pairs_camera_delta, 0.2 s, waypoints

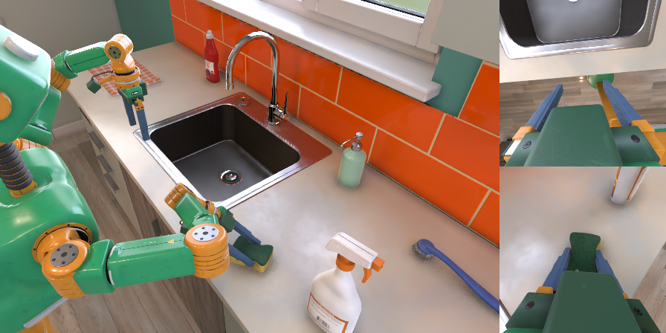R 6 209 859, 69 61 38, -28 72 -64, 47. L -309 -106 978, 0 76 65, 60 52 -61, 80. Camera 744, -1 -76 -65

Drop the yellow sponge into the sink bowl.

R: position x=+7 y=-19 z=+22 rotation rx=+0.5 ry=-0.5 rz=-0.3 grip=-1 | L: position x=+0 y=+0 z=+0
